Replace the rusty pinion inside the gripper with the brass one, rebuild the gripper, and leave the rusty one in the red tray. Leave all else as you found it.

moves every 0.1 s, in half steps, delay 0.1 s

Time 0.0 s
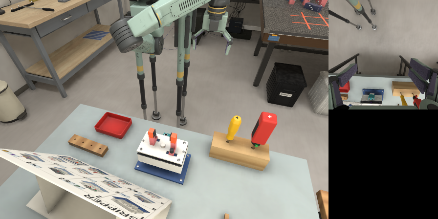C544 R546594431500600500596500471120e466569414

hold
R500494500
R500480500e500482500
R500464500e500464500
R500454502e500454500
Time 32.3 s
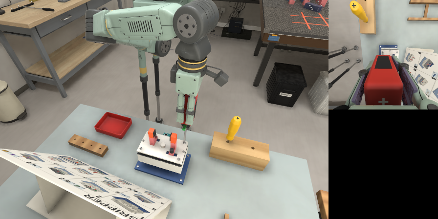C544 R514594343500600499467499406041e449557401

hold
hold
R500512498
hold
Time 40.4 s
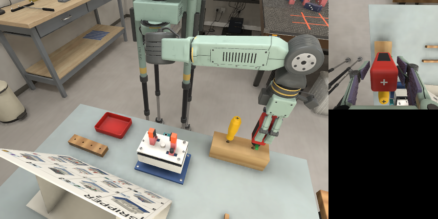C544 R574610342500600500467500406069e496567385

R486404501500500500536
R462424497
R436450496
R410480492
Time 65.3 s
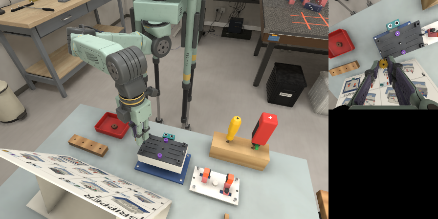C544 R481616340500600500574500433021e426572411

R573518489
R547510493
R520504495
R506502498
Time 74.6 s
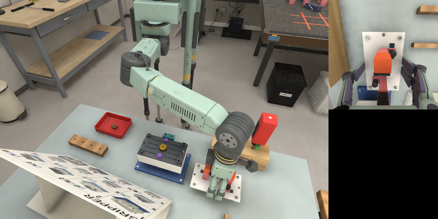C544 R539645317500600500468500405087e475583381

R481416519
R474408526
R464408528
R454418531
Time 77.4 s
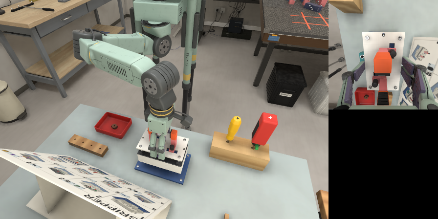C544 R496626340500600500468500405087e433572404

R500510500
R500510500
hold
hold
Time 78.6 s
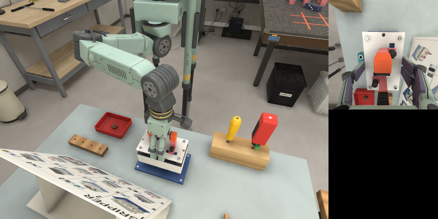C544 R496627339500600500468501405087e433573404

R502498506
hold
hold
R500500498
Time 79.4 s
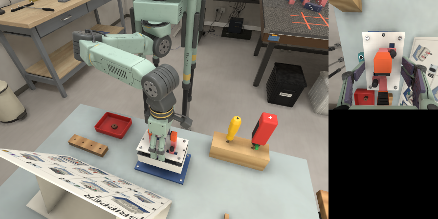C544 R496628340500600500468500405087e433573404

hold
hold
R500500500
R500502500
R500506500
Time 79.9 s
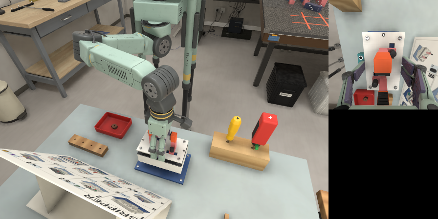C544 R496628340500600500468500405087e433574404

R500508500
R500506500
R500508500
hold
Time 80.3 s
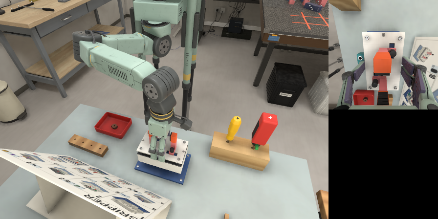C544 R496629340500600500468500405087e433574404

hold
hold
R500500500
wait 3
R500500500500500500511
hold
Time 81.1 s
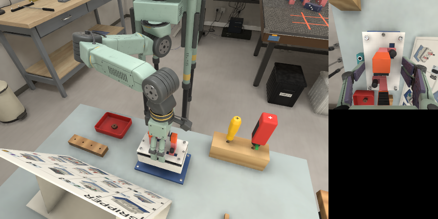C544 R496630340500600500468500405087e433574404

hold
hold
hold
hold
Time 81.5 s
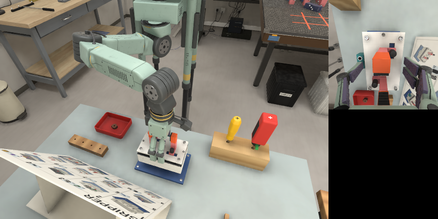C544 R496630340500600500468500405098e433574404

hold
hold
R500500498
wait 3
R500488500500500500507
R500470500
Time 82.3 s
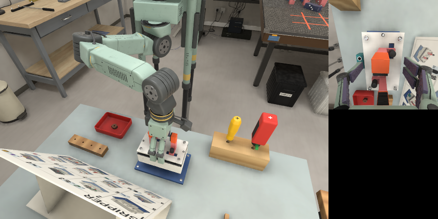C544 R496630340500600500468500405098e433574403

R502440500
R504418502
R518410499
R538418501500500500469
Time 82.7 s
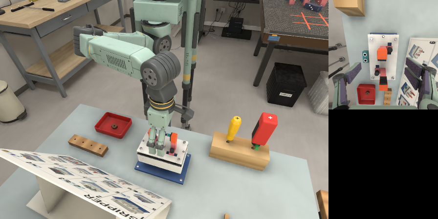C544 R497616340500600500468500405105e434570404

R566436499
R588452498
R602464499
R606468499
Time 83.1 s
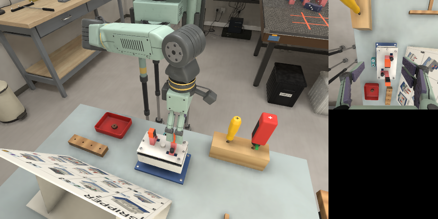C544 R512604339500600500468500405088e445563400

R606468499
R606470499
R608474499
R610476500
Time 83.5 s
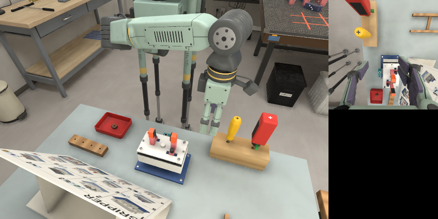C544 R534597339500600501468501405074e462559393

R610476498498502500500
R608478497
R610482500
R608486501
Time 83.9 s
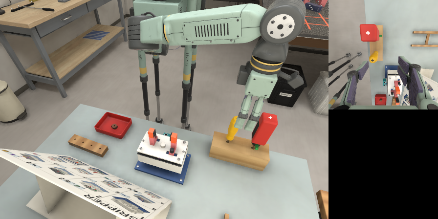C544 R556593339500600500467500406074e484558390

R606492501
R598496501
R572500501
R546500501
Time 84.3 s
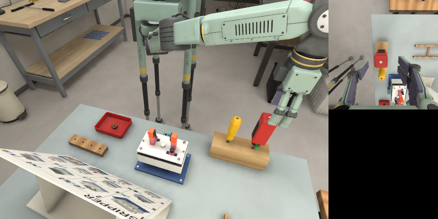C544 R577591340500600501467500406074e507560390

R522500500
R508500499
hold
hold
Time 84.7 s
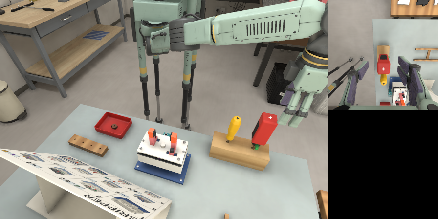C544 R582591340500600500467500406074e515561392

hold
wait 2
R494508502500500500488
R486520505
R473540508502500500500
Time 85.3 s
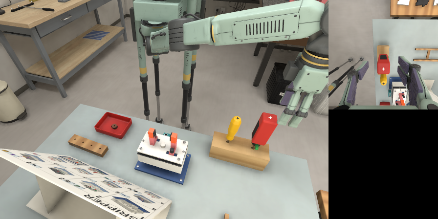C544 R581591340500600500467500406074e513560392

R467556510502500500485
R471568508
R482572505
R492578503
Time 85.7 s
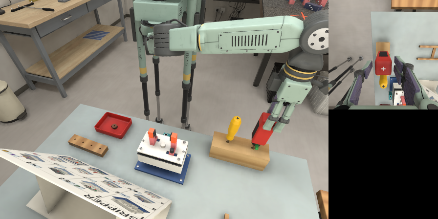C544 R576602342500600500467500406056e501563388

R498576500
R500560500
R500536500
R500516500
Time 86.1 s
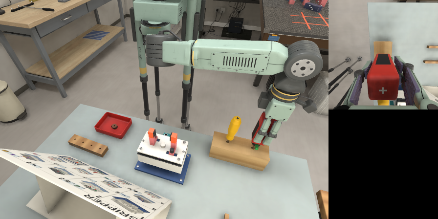C544 R575617342500600500467500406056e496569384

hold
hold
R500500500500500500460
R500500500500500500460
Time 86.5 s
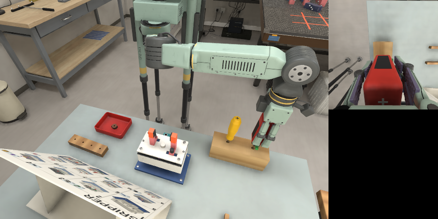C544 R575619342500600500467500406056e496570384

R500500500500500500460
R500498500500500500460
R500498500500500500460
R500498500500500500490
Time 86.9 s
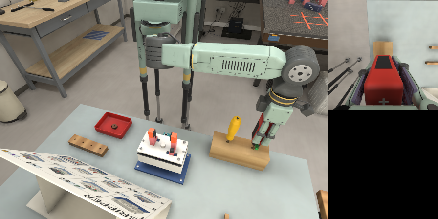C544 R575619342500600500467500406042e496570384

R500498500500500500490
R500500500500500500490
hold
hold
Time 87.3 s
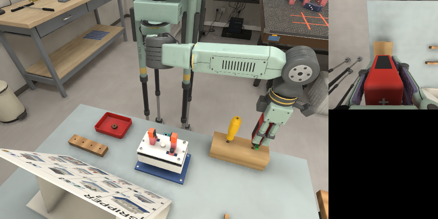C544 R575619342500600501467500406041e496570384

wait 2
R500486500
R500470500
R500442500
R500418502
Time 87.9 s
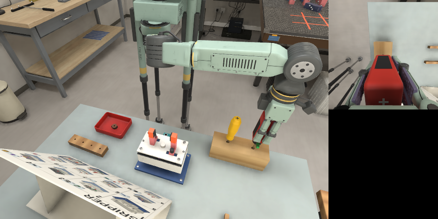C544 R575615342500600501467501406041e496569384

R498402504
R495400510
R484414527502500500500
R471426546504500498500
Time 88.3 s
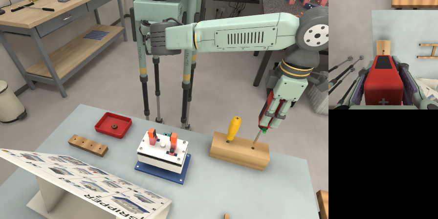C544 R574596343500600501467501406041e500562388

R450446561506500498500
R431460565508500499500
R416476560508500497500e399498505
R406486550510500497500e398512503
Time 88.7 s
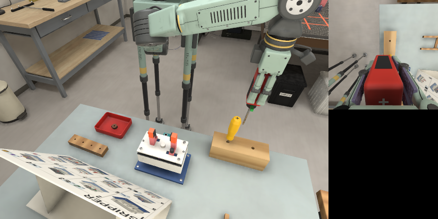C544 R563586355501600504467504406041e488555391

R398500531510500497500
R399512513510500499500
R398526495508500499500
R399534483508500497500
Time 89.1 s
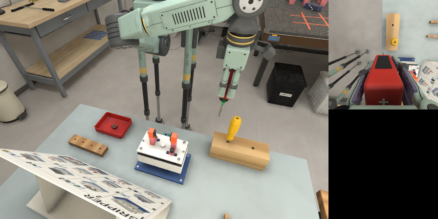C544 R543587361504599509467510406041e467557393

R403538475508500497500e425528517
R411536476508500497500e437520520
R435524482
R457516487504500500500
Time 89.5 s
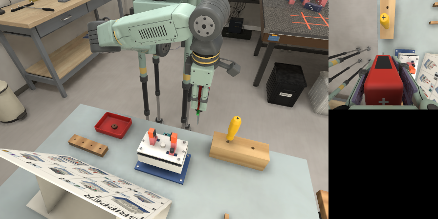C544 R524594356507599515468516407041e451563396

R480506495
hold
hold
hold
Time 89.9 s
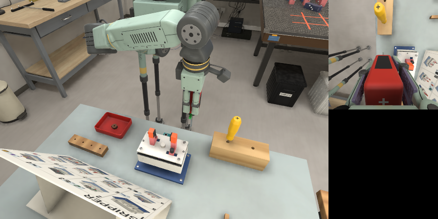C544 R520596355506599516468517407041e448565397

hold
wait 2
R498516498
R498538494
R495568488
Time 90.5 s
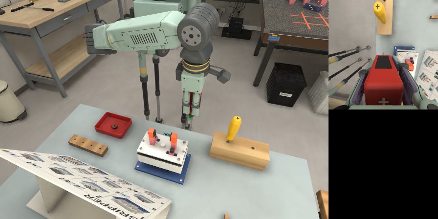C544 R520598354506599516468517407041e448565397

R495584486
R493586485
R495572484
R493544481
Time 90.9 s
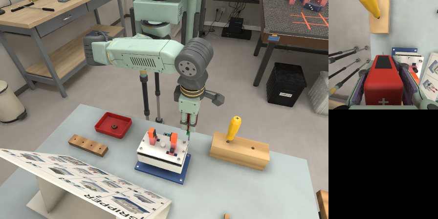C544 R519615352506598516468517407041e445573395

R493518481
R495504486
R495502488
hold
